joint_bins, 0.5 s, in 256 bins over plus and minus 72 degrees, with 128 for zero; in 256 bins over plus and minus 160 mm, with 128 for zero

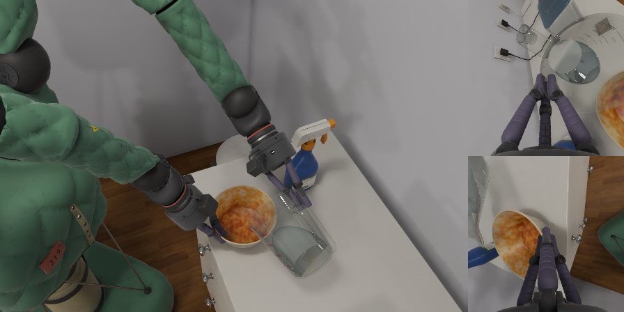R joints -39 29 63 74 -102 30 152, 474 151 53, 54 10 -83, -27 -92 -29, 7. L joints 22 -1 70 69 97 32 6, 628 228 180, 76 -44 -47, -63 -67 -39, 7. Torso joints 177. Camera 669 -228 880, -24 57 -78, 92 40 1

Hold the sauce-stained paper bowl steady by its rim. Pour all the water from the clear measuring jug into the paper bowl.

128 128 128 128 128 128 128 0 134 123 139 126 139 143 112 0 128
